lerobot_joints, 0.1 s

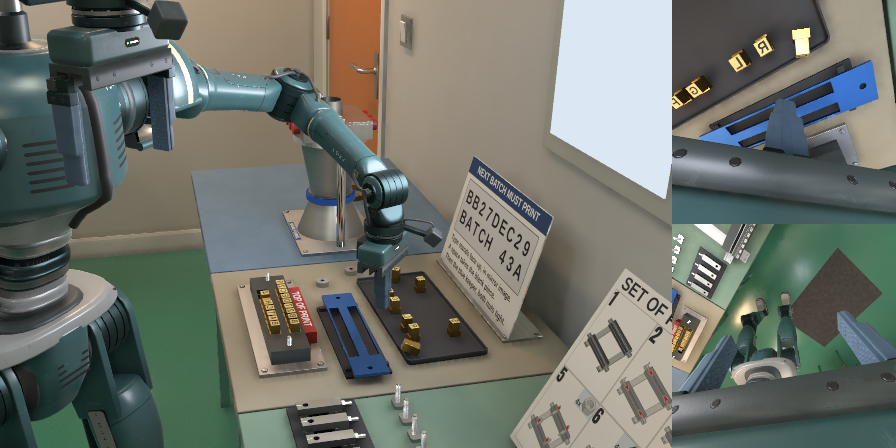R joints 151 41 -119 102 -45 97 -128, 370 -192 520, 0 0 -100, 0 -100 0, 110. L joints 45 75 -69 103 -106 71 28, 382 406 89, 0 0 -100, 0 -100 0, 0. Torso joints 491. Base. Camera 887 -752 749, -42 82 -38, 89 46 0
{"right_j1.pos": 151.1, "right_j2.pos": 40.6, "right_j3.pos": -118.8, "right_j4.pos": 102.1, "right_j5.pos": -44.7, "right_j6.pos": 96.9, "right_j7.pos": -127.6, "right_grip.pos": 100, "left_j1.pos": 45.4, "left_j2.pos": 74.8, "left_j3.pos": -69.3, "left_j4.pos": 102.7, "left_j5.pos": -106.4, "left_j6.pos": 70.7, "left_j7.pos": 28.5, "left_grip.pos": 0, "t1.pos": 491.3, "forward.pos": 0.0, "left.pos": 0.0, "turn_left.pos": 0.0}

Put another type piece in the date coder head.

{"right_j1.pos": 151.0, "right_j2.pos": 40.6, "right_j3.pos": -118.8, "right_j4.pos": 102.0, "right_j5.pos": -44.8, "right_j6.pos": 96.9, "right_j7.pos": -127.7, "right_grip.pos": 100, "left_j1.pos": 45.2, "left_j2.pos": 74.9, "left_j3.pos": -69.2, "left_j4.pos": 103.1, "left_j5.pos": -107.2, "left_j6.pos": 69.9, "left_j7.pos": 29.9, "left_grip.pos": 0, "t1.pos": 491.3, "forward.pos": -0.1, "left.pos": 0.1, "turn_left.pos": 0.0}
